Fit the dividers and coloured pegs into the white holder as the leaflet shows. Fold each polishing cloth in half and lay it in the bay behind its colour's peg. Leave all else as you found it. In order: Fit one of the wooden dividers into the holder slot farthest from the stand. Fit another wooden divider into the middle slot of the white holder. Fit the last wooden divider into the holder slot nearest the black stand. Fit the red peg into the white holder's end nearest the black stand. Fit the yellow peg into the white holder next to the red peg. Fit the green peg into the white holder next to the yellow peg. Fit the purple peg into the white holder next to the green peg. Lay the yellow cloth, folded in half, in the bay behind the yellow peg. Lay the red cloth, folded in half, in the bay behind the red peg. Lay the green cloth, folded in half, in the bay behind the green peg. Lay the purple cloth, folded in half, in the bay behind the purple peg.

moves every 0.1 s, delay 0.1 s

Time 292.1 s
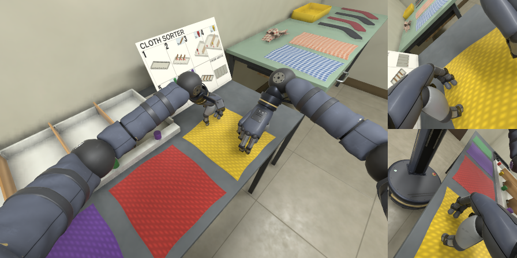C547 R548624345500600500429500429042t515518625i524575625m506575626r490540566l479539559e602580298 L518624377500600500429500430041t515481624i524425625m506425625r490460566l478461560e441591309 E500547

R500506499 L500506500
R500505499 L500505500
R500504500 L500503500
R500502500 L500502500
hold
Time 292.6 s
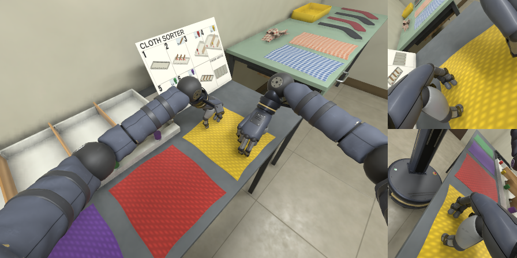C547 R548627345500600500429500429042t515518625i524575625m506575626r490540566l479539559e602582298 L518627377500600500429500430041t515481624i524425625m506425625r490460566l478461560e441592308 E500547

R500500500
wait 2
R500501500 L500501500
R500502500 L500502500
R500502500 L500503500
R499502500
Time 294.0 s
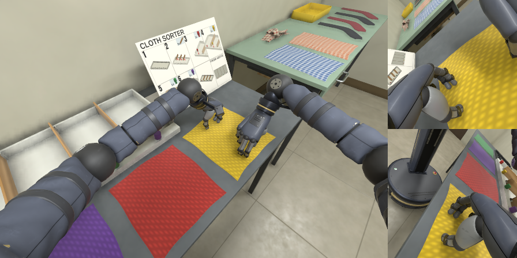C547 R548628345500600500429500429042t515518625i524575625m506575626r490540566l479539559e601583298 L518628377500600500429500430041t515481624i524425625m506425625r490460566l478461560e441593308 E500547

hold
hold
R501501500499500501500 L500501500501500499500
R501501501498500501500t500501500 Lt500498500i500502500m500502500
Rt501509499i500496500m500495499r500500499l500500499 L500500500501500499500t500494500i499503500m500503500r500500499l501500499
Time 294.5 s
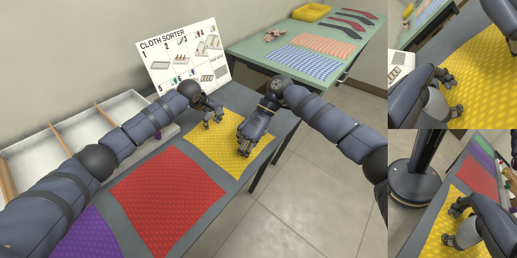C547 R549628345499600499429499430041t514519624i524575625m506575626r490540566l479539559e601583298 L518628377501600501429501430041t515481624i524425625m506425625r490460566l478461560e441594308 E500547

Rt502518497i499492499m500491498r500500497l500500497 Lt501483497i499509499m500508498r500500497l501500497
R500501500500500501500t502523494i499489498m500489496l501500497 Lt502473493i498513497m500512496
R499501499t500501500i500499500m500499500r500500501l500500501 L500501500t502476493i499513497m500512496r500500497
Rt499489502m500504502l500500502 Lt499510503i501496501m500496502r500500502l500500502
Lr500500502l500500502
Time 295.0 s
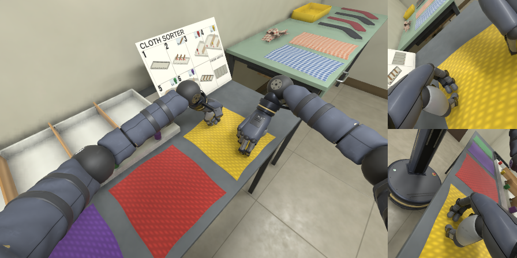C547 R548629345498600499429498429019t516533622i523567624m506567623r490540564l479539558e601583298 L518629377501600501429502430002t517456618i522439623m506438621r490460563l479461557e441594307 E500547

Rt500495502m500502501 Lt499517505i501493502m500494503
Rt500503500i500498500m500497499 Lt500507501i500497501m500499501r500500501l500500501
Rt501510498i500495499m500494498r500500497l501501498
Rt500498500i500499500m500499500r500500501l501500501 Lt500504501
R500501500t500498501i500498501m500499501r500500501 Lt500501501i500502500m500502500
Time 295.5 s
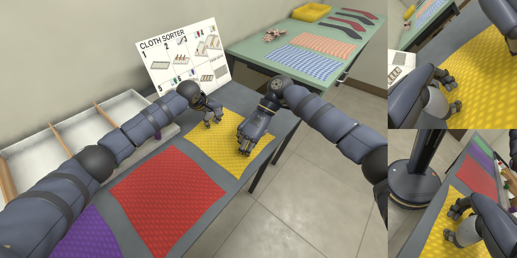C547 R548628345498600499429498430021t515531623i524567625m506567624r490540564l479540558e601583298 L518628377501600501429502430027t515473624i523431625m506431625r490460566l479461560e441594307 E500547

Rt500501500i500500501r500500501l500500501 Lt501493499i500504499m500504499l500500499
Rt501510498i499495499m500495499r500501498l500500498 Lt501483496i499509498m500508497r500500498l501500497
Rt501518495i499491498m500491497r500500497 Lt502478493i499511497m500510496r500500497
Ri499491497r500500497l501500497 Lt502480493i499510498m500509497r500500497
Rm500494498r500500497 Lm500507498r500500497l501500497
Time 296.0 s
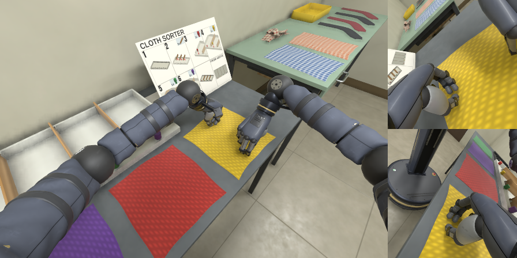C547 R548629345498600499429498430005t516542621i523562624m506561623r490540564l479539558e601583298 L518629377501600501429502430001t516456620i523441623m506440622r490460563l479461557e441594307 E500547

Rt499487505i501503502m500503503r500500503l500500502 Lt498516506i501495503m500496504r500499503l500500503
Rt499488504i501505502m500504502r500500503 L500499500t498513505i501496501m500495503r500499503l500500503
Rt499488504i501504502m500502502 Lt498513505i501498501m500496503r500499504
Rt500499501i500501501 Li501499501
Rt500506499i500497500m500496499r500500499l500500499
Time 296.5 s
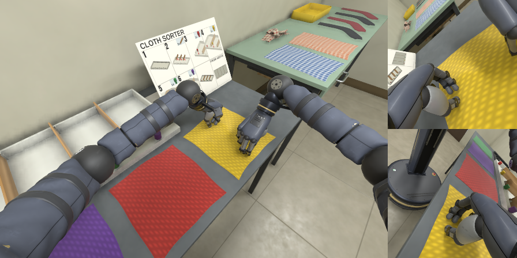C547 R548628345498600499429498430011t515536623i523562625m506562625r490540565l479539559e601583298 L518629377501600501429502430011t515465623i524439625m506439625r490460566l479461559e441594307 E500547

Rt501513496i499494498m500493497r500500497l500500497 Lt501496500m500501500
Rt502518493i499491497m500491496l501500497 Lt501489497i499503498m500505498r500500497l500500498
Rt502517493i499491497m499492497r500500497 Lt502480493i498508497m500509496
Rt501511495r500500497l501501498 Lt502478490i498511496m500511495l501500497
Rt499489504i501504502m500505503r500500503l500500503 Lt502485494i499507498m500507497r500500497l501499497
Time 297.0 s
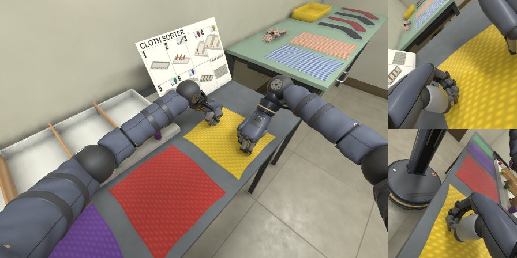C547 R548629345498600499429498430000t516548620i523556624m506554622r490540562l479539556e601583298 L518629377501600501429502430000t516454620i523444623m506445622r490459564l479461558e441594307 E500547

Rt500497501i500500501m500501501r500500502l500500502 Lt501490496
Rt499490504i501501501m501502502r500500504l500499504 Lt499511504i501496502m500496503r500500503l500500503
Rt500500501i500500499m500499500l500500501 Lt500499500i500503499m499502500r500500503l500501503
Rt501510497i499495498m500495498r500501499l500500499 Lt499510504i501499502m500498503r499500504l500501504
Rt500504499i499498500m500498500r499500500l500500501 Lt500499500i500501500m500501500r499500501l500500501
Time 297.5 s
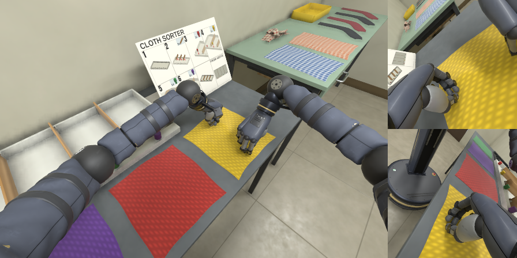C547 R548628345498600499429498430000t515541623i523557624m506556624r490540565l479539559e601583298 L518629377501600501429502430000t516456622i523444624m506445623r491460565l479461558e441594307 E500547

Rt502517492i498491497m500492496r500500498l500500499 Lt502486494i499507497m500506497r500500498l500500499
Rt504529482i497484493m499485492r500500497l500500498 Lt500499501i500504500m500504500r500500501l500500501
Rt499497503i501499502m500498502r500500502l500500501 Li500502501r500500501l500500501
Ri501500502
Rt499496503i501498501m500499502r500500503 Lt499498501i500504500m500504500
